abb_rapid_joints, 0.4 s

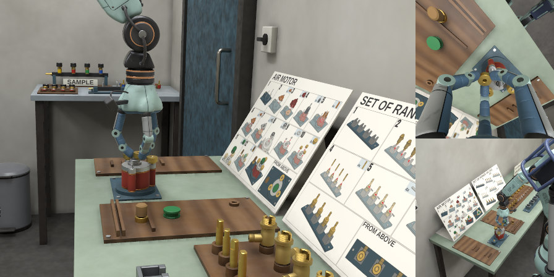R joints 3 11 125 1 36 -105, 365 -16 98, 0 0 -100, -22 98 0, 20, tips 0 -18 145, 16 9 145, -15 8 145. Torso joints 277. Base. Camera 225 -1052 364, 27 94 -22, 96 -26 4
MoveAbsJ [2.5,10.9,125.1,0.6,36.0,-105.4], vmax, fine, tool0;
g_MoveTo 20.0;
Set_thumb [0.0,-18.4,144.9];
Set_index [15.9,9.2,144.8];
Set_middle [-15.0,8.5,144.9];
Set_torso [276.6];
Set_base [0.0,0.0,0.0];

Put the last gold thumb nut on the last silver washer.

MoveAbsJ [0.8,10.0,127.8,0.3,34.3,-104.9], vmax, fine, tool0;
g_MoveTo 5.0;
Set_thumb [0.0,-9.1,140.3];
Set_index [3.9,1.2,137.8];
Set_middle [-2.1,2.0,137.9];
Set_base [-0.1,0.1,0.0];
